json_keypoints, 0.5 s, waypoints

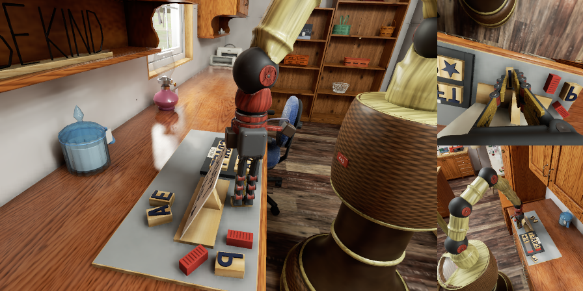R 561 207 43, 0 0 -100, -4 100 0, 17. Camera 656 652 396, -7 -89 -45, -100 6 4
{"arm": {"points": [561.0, 206.9, 162.7, 561.5, 188.0, 42.8, 560.0, 225.1, 42.6]}}

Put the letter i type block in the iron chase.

{"arm": {"points": [552.0, 143.3, 205.2, 548.0, 129.5, 85.2, 549.0, 157.4, 85.2]}}
